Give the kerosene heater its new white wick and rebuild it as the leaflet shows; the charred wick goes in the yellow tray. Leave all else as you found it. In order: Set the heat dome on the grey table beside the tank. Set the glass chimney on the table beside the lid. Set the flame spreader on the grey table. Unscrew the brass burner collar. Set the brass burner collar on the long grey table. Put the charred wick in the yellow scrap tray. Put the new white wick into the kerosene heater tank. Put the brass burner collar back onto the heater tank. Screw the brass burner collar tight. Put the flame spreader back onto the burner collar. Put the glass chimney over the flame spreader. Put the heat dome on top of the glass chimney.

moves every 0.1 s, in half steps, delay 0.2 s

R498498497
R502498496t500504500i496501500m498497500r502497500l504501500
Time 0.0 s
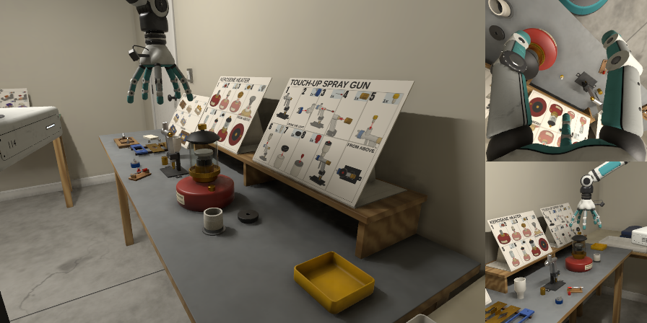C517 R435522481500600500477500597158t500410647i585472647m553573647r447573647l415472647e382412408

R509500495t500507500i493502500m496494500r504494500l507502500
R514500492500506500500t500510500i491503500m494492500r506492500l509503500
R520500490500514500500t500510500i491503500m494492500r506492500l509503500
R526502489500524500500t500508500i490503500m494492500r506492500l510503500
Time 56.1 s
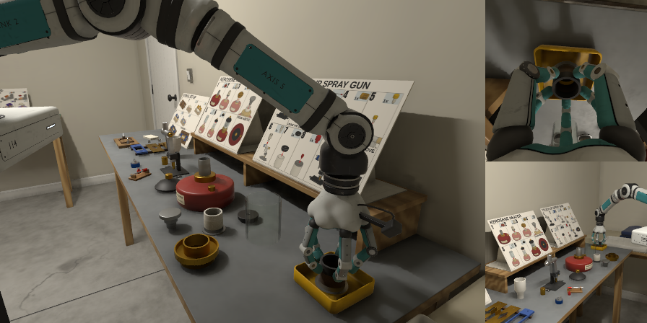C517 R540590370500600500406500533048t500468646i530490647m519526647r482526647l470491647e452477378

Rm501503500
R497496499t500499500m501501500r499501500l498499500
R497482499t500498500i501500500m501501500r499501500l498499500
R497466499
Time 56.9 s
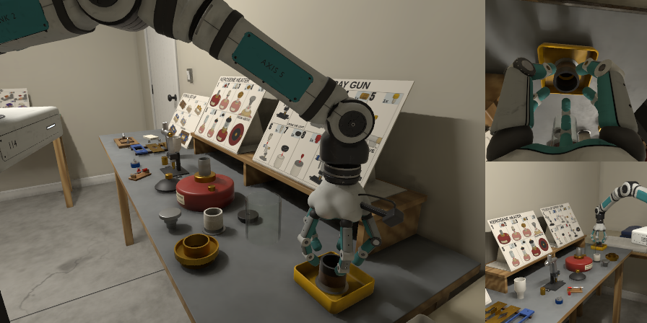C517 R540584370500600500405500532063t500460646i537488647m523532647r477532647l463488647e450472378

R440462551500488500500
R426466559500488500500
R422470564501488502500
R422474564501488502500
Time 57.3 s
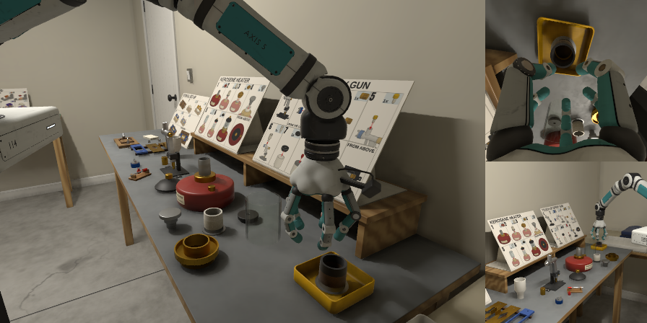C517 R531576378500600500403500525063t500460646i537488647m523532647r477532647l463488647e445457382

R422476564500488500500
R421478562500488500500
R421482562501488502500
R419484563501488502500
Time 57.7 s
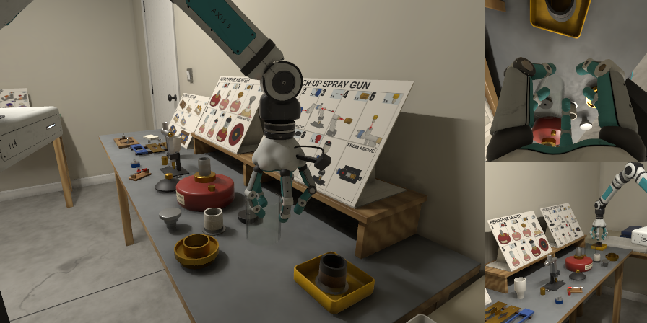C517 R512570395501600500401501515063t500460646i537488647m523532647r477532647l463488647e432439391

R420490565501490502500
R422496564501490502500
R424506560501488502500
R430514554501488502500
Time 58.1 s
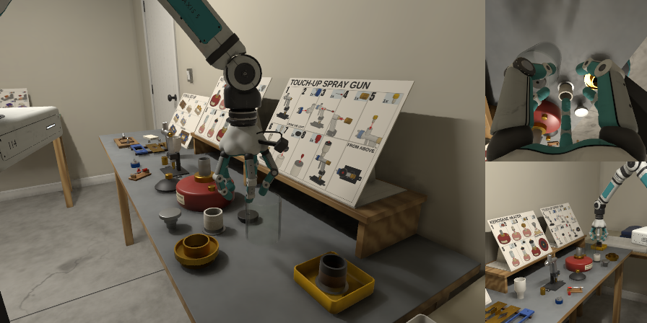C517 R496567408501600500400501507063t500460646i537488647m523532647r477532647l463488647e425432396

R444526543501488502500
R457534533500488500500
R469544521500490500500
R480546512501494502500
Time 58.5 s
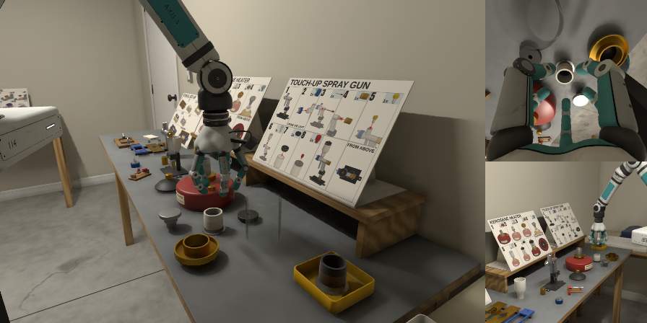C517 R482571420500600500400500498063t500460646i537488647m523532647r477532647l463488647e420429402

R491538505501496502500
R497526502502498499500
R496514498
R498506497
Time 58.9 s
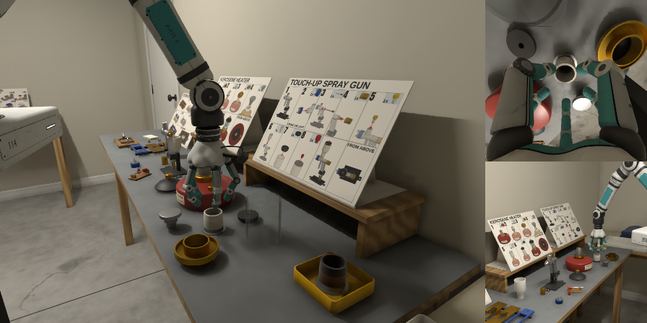C517 R477581424499600500400499492063t500460646i537488647m523532647r477532647l463488647e424434406

hold
hold
hold
hold
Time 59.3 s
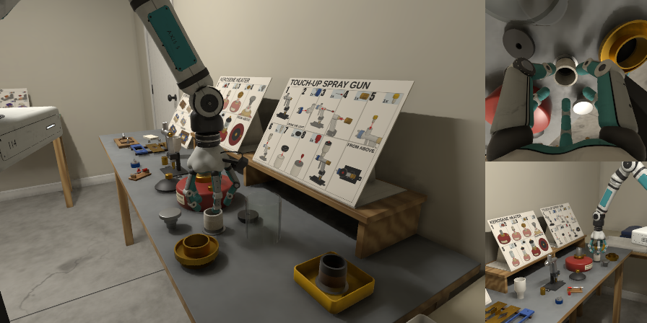C517 R477583424500600500400500492063t500460646i537488647m523532647r477532647l463488647e425434406

hold
hold
R500498496
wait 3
R501510497
R502520496t500501500i498501500m499499500r501498500l502501500
R504528495t500505500i495502500m497496500r503496500l505502500
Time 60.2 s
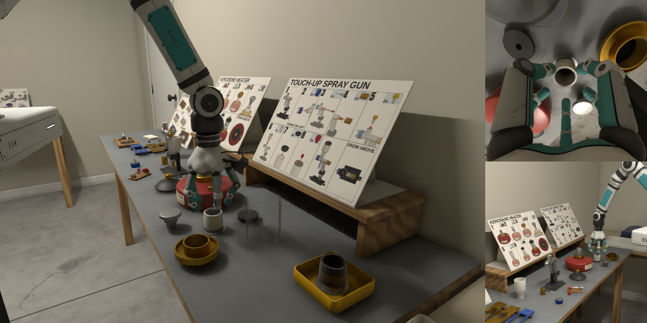C517 R477583424500600500400500492063t500460646i537488647m523532647r477532647l463488647e426435406

R502532496t500508500i491503500m495493500r505493500l508503500
R501528497t500510500i490503500m493491500r507491500l510503500
R499520498t500505500i494501500m497496500r503496500l505501500
R498510497t500505500i495501500m497496500r501500500l501500500
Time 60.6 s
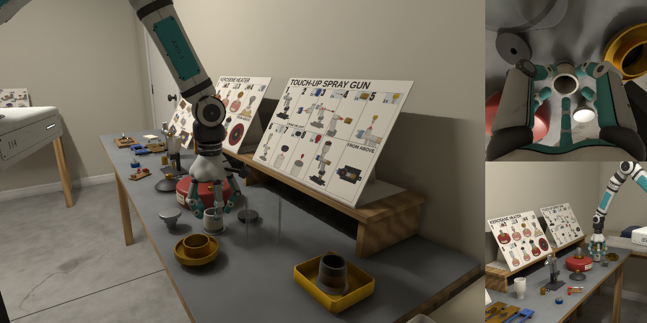C517 R478590423500600500400500492052t500466647i531490647m520527647r480527647l468490647e430439407

Rt500503499i495501498m497496498r503495498l505501498
Rt500507497i488504495m493491495r508488495l512504495
Rt500512494i482505491m490485492r512483491l519506491
Rt500513494i482506491m489485492r512482491l519506491
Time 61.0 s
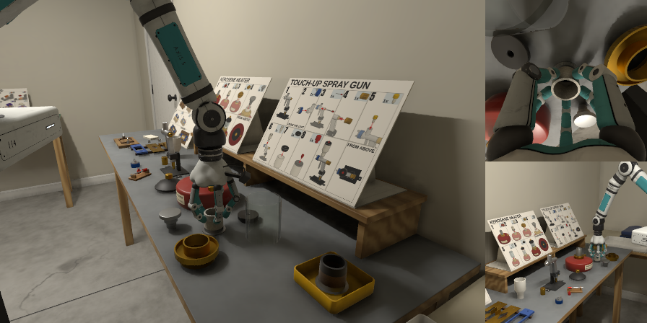C517 R478591423500600500400500492044t500470647i527491647m517524646r482525647l471491647e430440407

Rt500512495
R498500497
R497486499r511483491
R497468499m490486492l518507492
R496444505500496500500
R494428513500492500500
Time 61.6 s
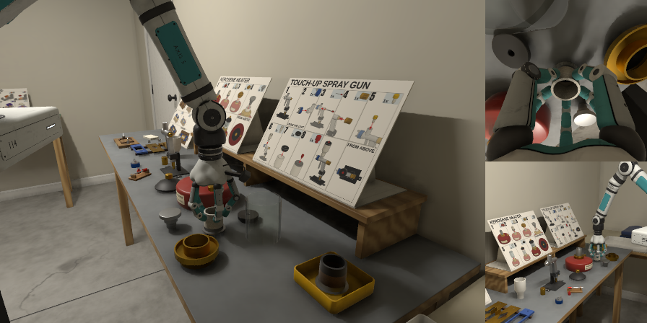C517 R478588423500600500400500492043t500471646i527492646m517523646r482525647l472490646e428438407

R492418529500488500500
R490418541500486500500
R487422555500486500500i482504492r511483491
R482430567501484502500
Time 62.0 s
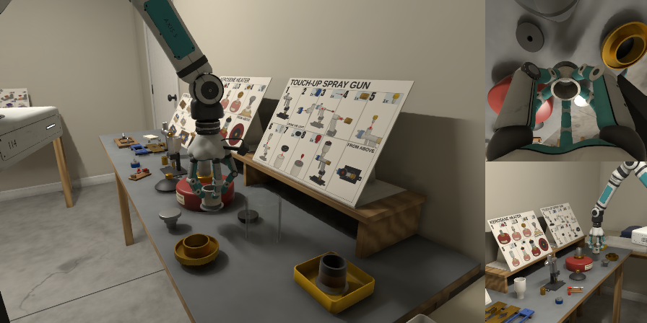C517 R477574428500600500401500485043t500471646i527492646m517523646r482525647l471490646e421431406

R480438575501484502500
R479444581500486500500
R478450583500486500500
R478456583501484502500
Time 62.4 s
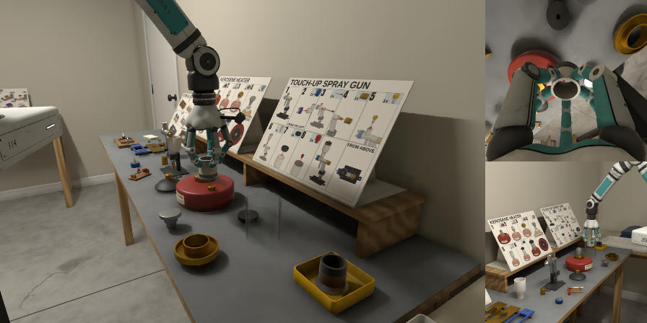C517 R473558447500600500404500472043t500471646i527492646m517523646r482525647l471490646e409424411

R479464576501484502500
R482476567500486500500
R485492552500488500500
R490504537503490501500r510482491l518508492
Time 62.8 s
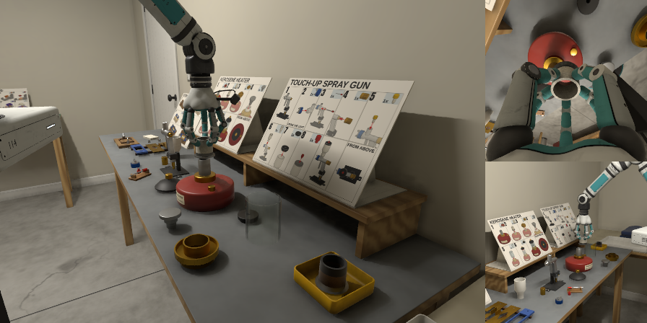C517 R469550464500600499408500461043t500471646i527492646m517523646r482525647l471490646e405423416

R495512519503494501500
R496516505
R497512499
R499504498
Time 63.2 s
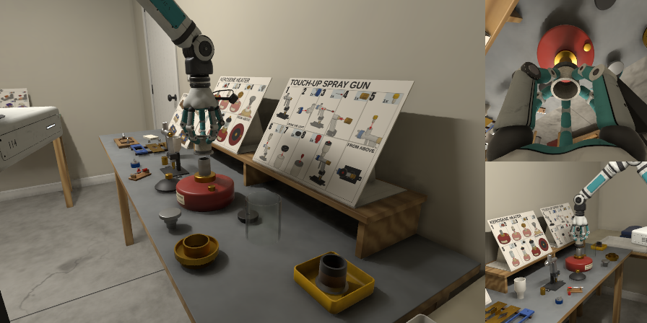C517 R467552470500600500410500457043t500470646i527492646m517523646r482524647l471490646e406425419

hold
R498498497
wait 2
R500506496
R499516494
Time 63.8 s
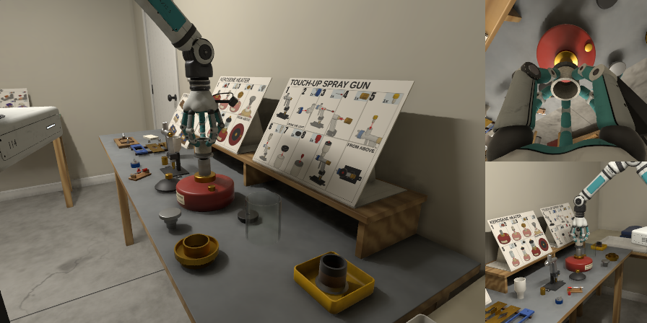C517 R467554470500600500410500457043t500470646i527492646m517523646r482524647l471490647e406426420

R499524494m490487493l518509491
R498530497
R499536498
R499538498
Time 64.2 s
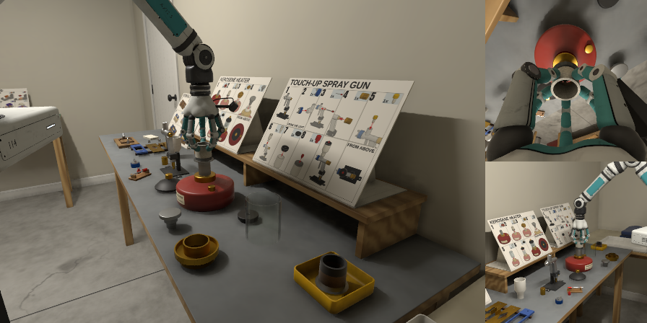C517 R467558470500600500410500457043t500470646i527492646m517523646r482524647l471491646e408427421

R498534497
R498526497
R498520497
R499514498
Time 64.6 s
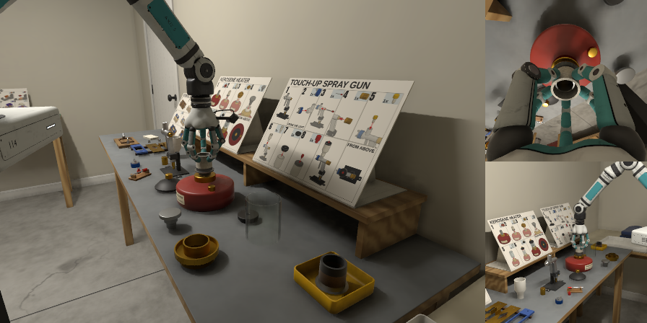C517 R467566470500600500410500457043t500470646i527492646m517523646r482525647l471491646e411431423

R499506498
hold
hold
Rt500506497i490502496m495493497r505491496l509505496
Rt500499500i499500500m500499500r500499500l501500500
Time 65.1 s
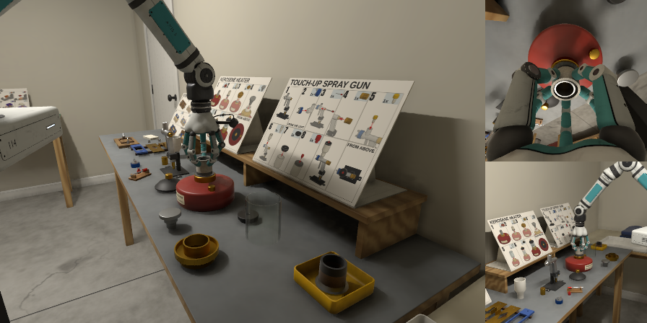C517 R467569470500600500410500457044t500470646i528491647m517524646r482525647l471491647e413432425

R498498497i501500500m500501500r500501500l499500500
hold
Rt500499500i501500500m500501500r499500500
Rm501501500r499500500l499500500
Rt500495500i505498500m503504500r497504500l495499500
Rt500493500i508497500m504506500r496506500l493498500
Rt500495500i506497500m504505500r497504500l495498500
R499498498l498499500
R499496498t500499500i502499500l499500500
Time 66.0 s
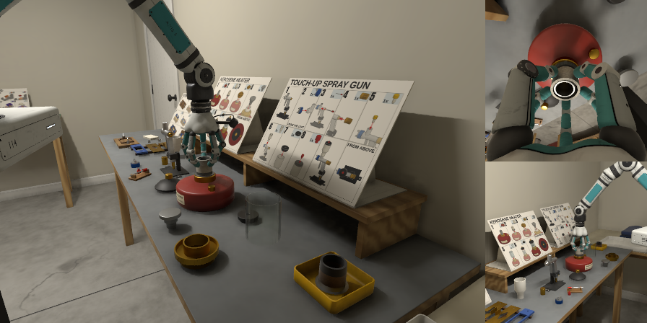C517 R467569469500600500410500457057t500463646i534489647m521529647r478530647l465489647e413432424

R499482498t500496500i504499500m503504500r498503500l496499500
R499466498t500492500i507498500m505506500r496506500l493498500
R499454494500504500500t500490500i510497500m506508500r494508500l490497500
R499450487500510500500t500489500i511496500m507509500r493509500l489496500
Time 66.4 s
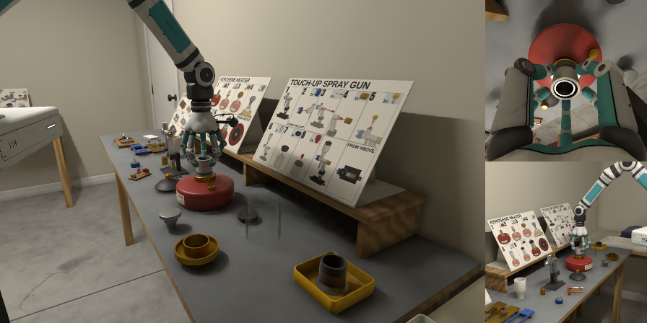C517 R467568470500600500410500457062t500461646i537488647m523531647r477531647l463488647e412432424

R500460469500516500500t500489500i511496500m507510500r493510500l489496500
R501474452500518500500t500489500i511496500m507510500r493510500l489496500
R503488432500518500500t500489500i511497500m507510500r493510500l489496500
R505500412500520500500
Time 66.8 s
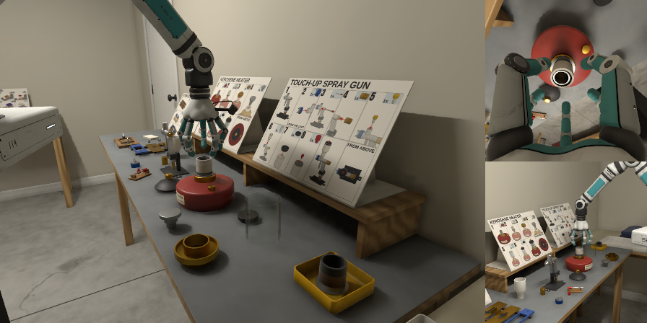C517 R467558465500600500406500465091t500446647i550483647m531543647r469543647l449484647e407426418

R505512401500520500500r497504499
R507518400500520500500
R505524401498520501500
R504528399497518499500
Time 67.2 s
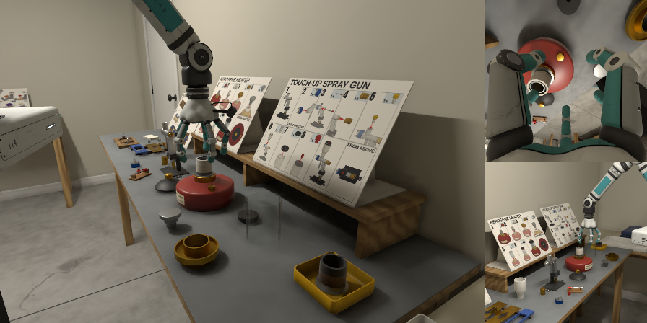C517 R469559446500600501402500480110t500437647i559481647m537551647r463551647l441480647e408422409

R504532399499518498500
R505534401500520500500
R506536403500520500500
R505536404499518498500
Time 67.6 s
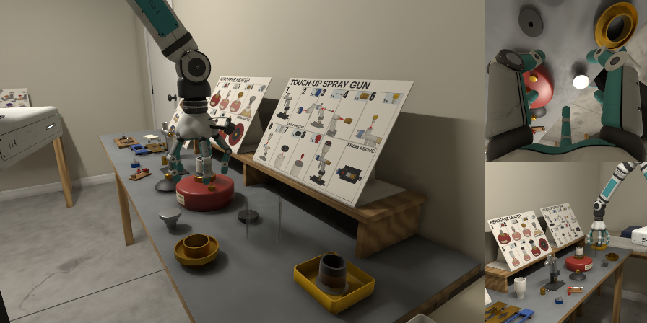C517 R470566424500600500400500495110t500437646i559481647m537551647r463551646l440480647e412423401

R504540406497518499500
R504542414498518501500
R504542430499516498500
R503540447499514498500
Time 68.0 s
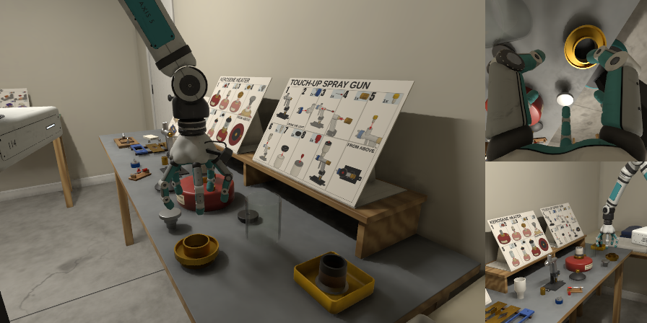C517 R471574406500600500400500508110t500437646i559481647m537551647r463551646l440480647e417425395

R500532469
R500524488
R498514497
R497506499
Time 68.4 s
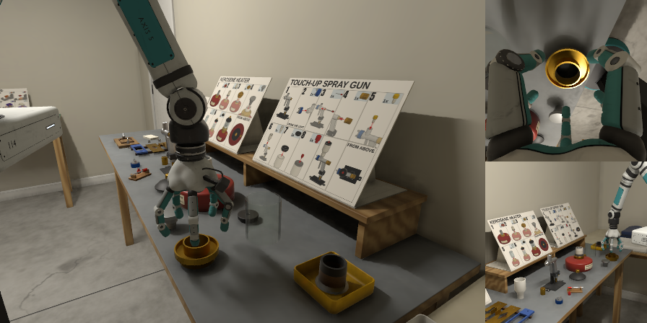C517 R472583394500600500402500517110t500437646i559481647m537551647r463551646l440480647e424430390

hold
hold
R499498498
hold
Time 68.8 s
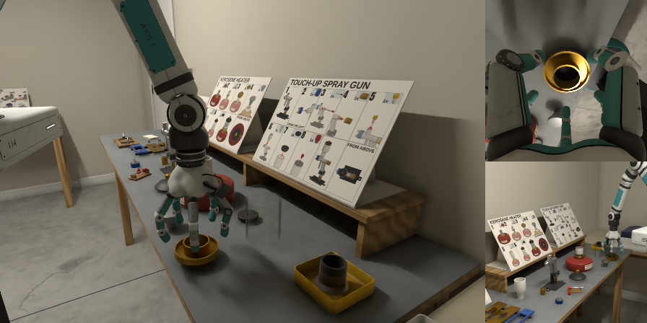C517 R472585394500600500401500517110t500437646i559481647m537551647r463551646l440480647e425431390

R499500498
R498512497
R498524497t500502500i499500500m499499500r501498500l501501500
R498536497t500506500i496501500m497496500r503495500l504502500
R498540497t500509500i492502500m495493500r505493500l508503500
R496534498t500510500i490503500m494491500r507491500l510503500
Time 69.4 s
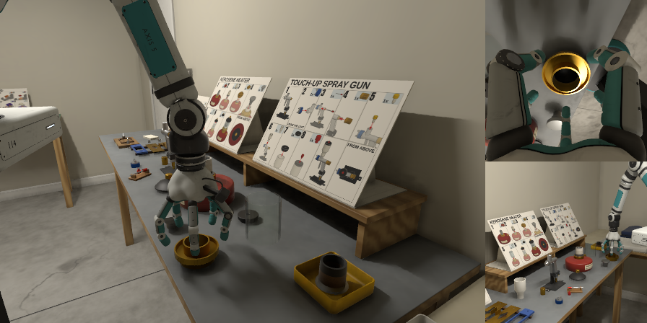C517 R472589393500600500401500517109t500438646i559481647m537551647r463551646l441481647e429435390

R497524499t500505500i496501500m497496500r503496500l504501500
R497512499t500499500i495502500m497496500r500500501l500500499
Rt500508499i489504498m493491498r507491499l511504498
Rt500518497i477508495m486481495r515480495l524508495
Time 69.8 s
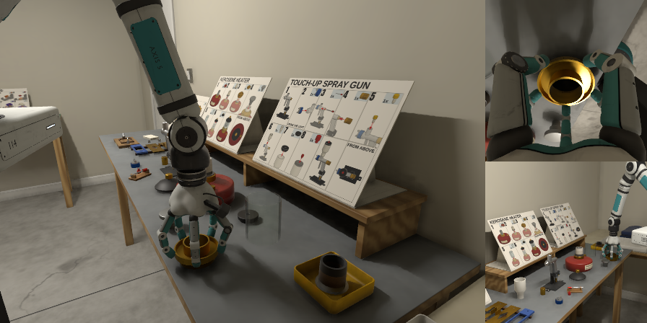C517 R472595393500600500401500517094t500445647i552483647m532545647r467545646l447483647e432439390

Rt500525494i468510490m481473491r520472490l533511491
Rl532510491
hold
R499496498
R499484498
R498466501
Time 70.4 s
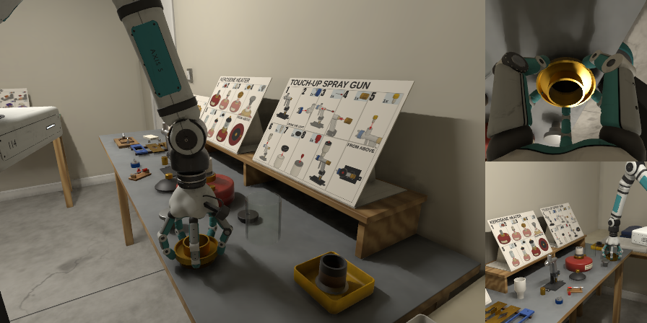C517 R472596393500600500401500517090t500446646i551484646m531543646r469543646l449484646e432439390

R497448514500496500500
R496436528500490500500
R496432547500484500500
R495434564500482500500
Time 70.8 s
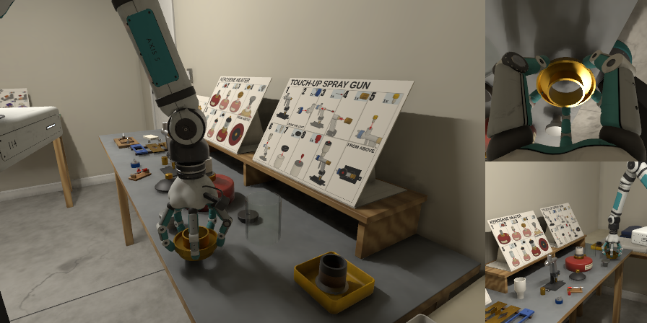C517 R471589394500600500401500516090t500446646i551484646m531543646r469543646l449484646e428434391

R494442579500480500500i468508491m482474491r518474491l531509491
R494450586501480502500
R494454590501480502500
R492456591500480500500
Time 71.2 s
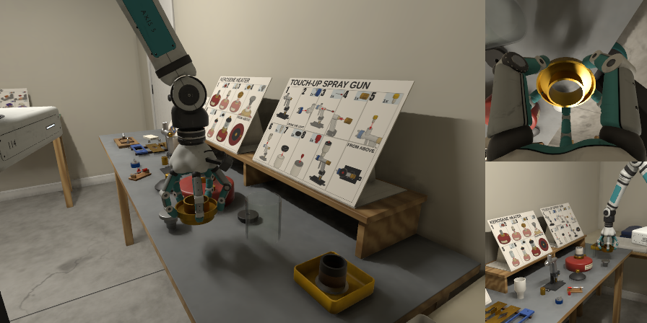C517 R471575408501600499400501503090t500446646i551484646m531543646r469543646l449484646e418426397

R493458593502482499500
R492458591503482501500
R492458591501480502500
R492458591501480502500
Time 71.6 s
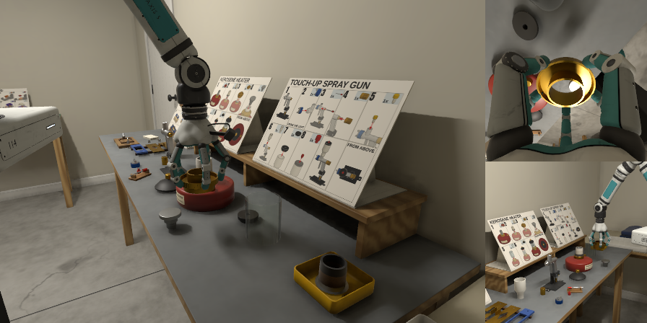C517 R469565432500600499401500486090t500446646i551484646m531543646r469543646l449484646e410423407

R492460591503480501500
R494462590502480499500
R494470583500482500500
R493480572501482502500
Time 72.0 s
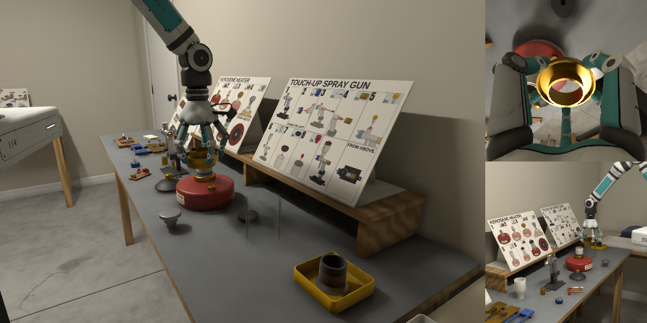C517 R468556453500600500404500470090t500446646i551484646m531543646r469543646l449484646e406423413

R494496555503484501500
R496508540502488499500i468507491r518473491
R498514520
R499516505
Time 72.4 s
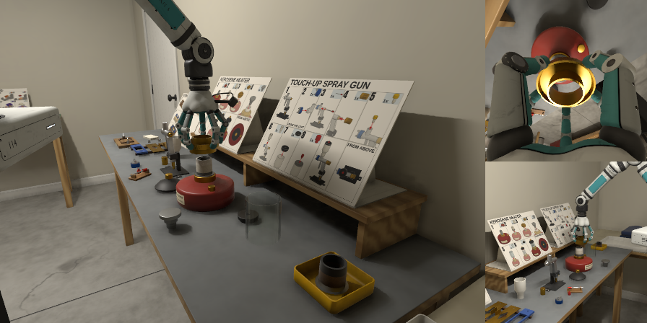C517 R467554467500600500409500460090t500446646i551484646m531543646r469543646l449484646e406425418

R499512498
R498504497
hold
hold
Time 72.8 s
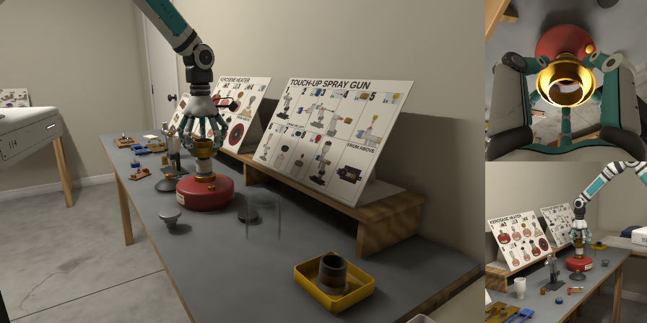C517 R467557470500600499410500457090t500446646i551484646m531543646r469543646l449484646e408427421

hold
R498506497
R498518497500498500500
R498528497
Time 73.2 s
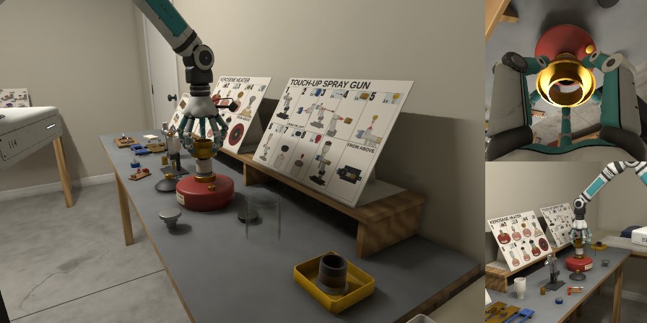C517 R467558470500600500410500457090t500446646i551484646m531543646r469543646l449484646e408427421

R499534498
R499538498
R499538498
R498532497i468506490m483473491r517473490l531508491
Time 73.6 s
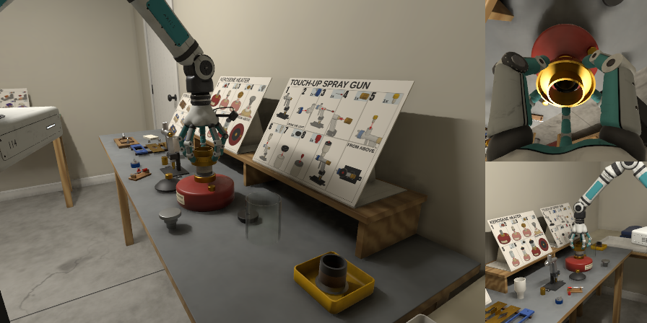C517 R467565470500600499410500456090t500446646i551484646m531543646r469543646l449484646e410430423

R498526497
R499518498
R499514498
R499514498
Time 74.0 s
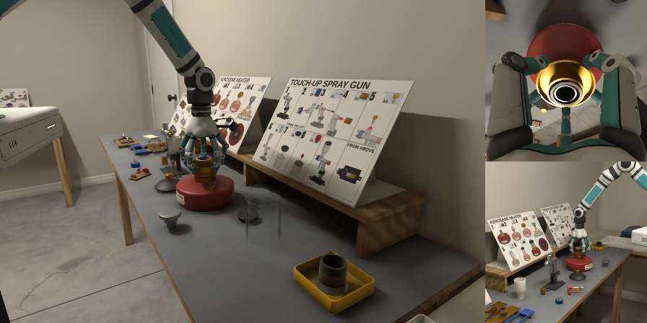C517 R467572470500600499410500456090t500446646i551483646m531542646r469542646l449483646e414434426

R499512498
hold
R498500497
hold
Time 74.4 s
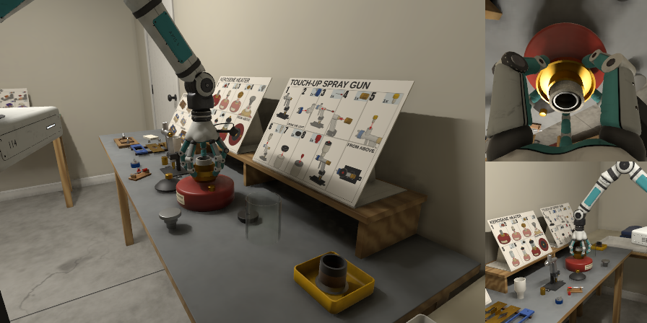C517 R467575470500600500410500456090t500446646i551483646m531542646r469542646l449483646e415436427

hold
R498500497500516500500
R498500497500536500500
R499500498501564502500
R499500498501590502500
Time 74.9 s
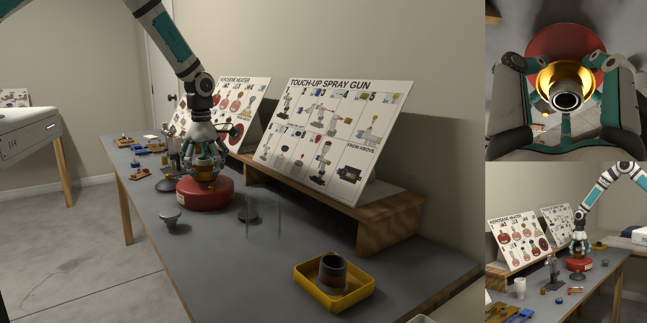C517 R467575470500600500405500469090t500446646i551483646m531542646r469542646l449483646e415436427

R498500497500600500500
R498500497500602500500
R500500496500602500500
R500500496500602500500
